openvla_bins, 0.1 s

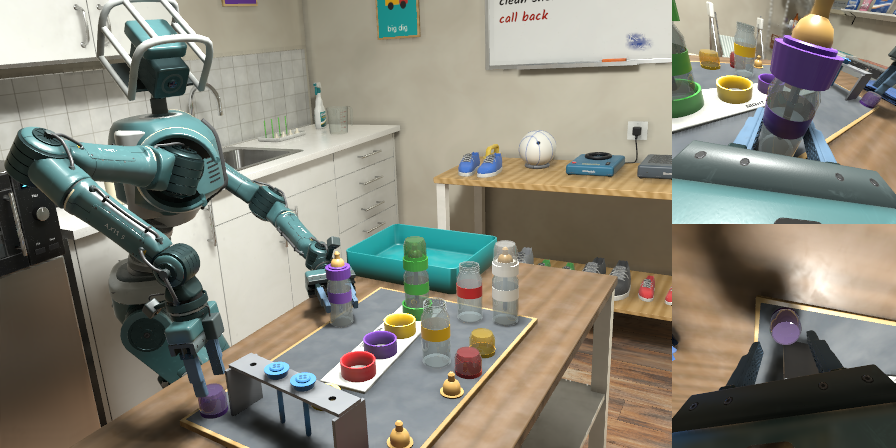R -217 265 1062, 21 95 24, 22 -29 93, 62. L 11 176 1359, 26 44 -86, -97 13 -22, 51. Base. Camera 1421, -8 -95 -29

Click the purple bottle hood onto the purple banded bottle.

128 134 132 128 128 128 144 128 128 128 128 128 128 107 128 128 128
